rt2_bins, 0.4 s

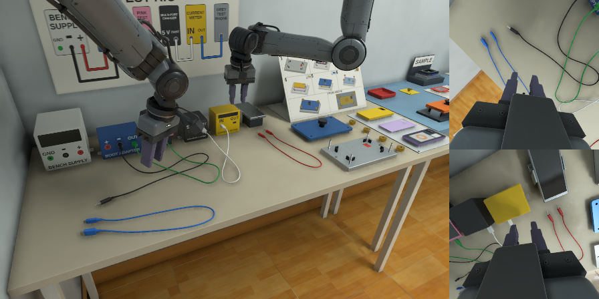R 304 -70 147, 14 -10 -99, -61 -79 0, 29. L 230 364 143, 23 16 -96, 22 -97 -10, 29. Base. Camera -297 722 543, 54 -66 -52, -77 -64 1

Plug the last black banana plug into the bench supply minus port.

0 128 128 128 128 128 128 177 152 149 120 169 83 178 177 128 128 128
